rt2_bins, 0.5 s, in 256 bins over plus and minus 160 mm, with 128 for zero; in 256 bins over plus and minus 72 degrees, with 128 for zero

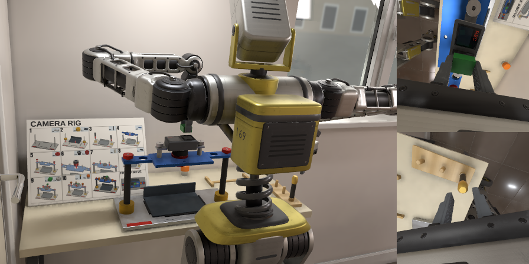R 282 -359 148, 0 0 -100, -87 -50 0, 36. L 336 75 311, 0 1 -100, 100 -1 0, 37. Base. Camera -772 477 668, 88 -36 -30, -35 -93 8

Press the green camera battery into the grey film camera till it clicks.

0 128 128 128 128 128 128 172 128 121 112 128 128 128 192 128 128 128
